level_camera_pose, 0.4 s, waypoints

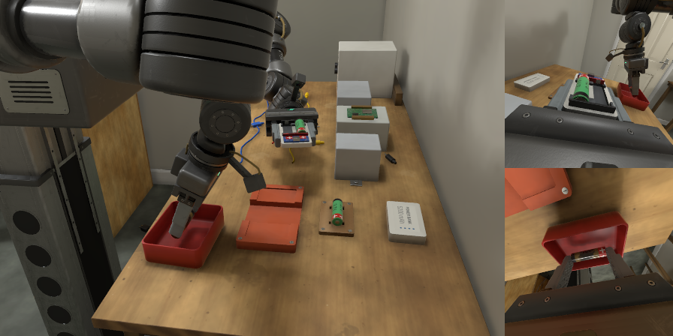R -129 403 594, -40 91 10, -24 0 -97, 63. L 69 355 776, 0 0 -100, -100 0 0, 58. Base. Camera 1308, -2 47 88, 100 4 0
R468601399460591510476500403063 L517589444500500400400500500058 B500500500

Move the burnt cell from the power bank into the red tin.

R468607399461591510476500403053 L517589444500499400400500500048
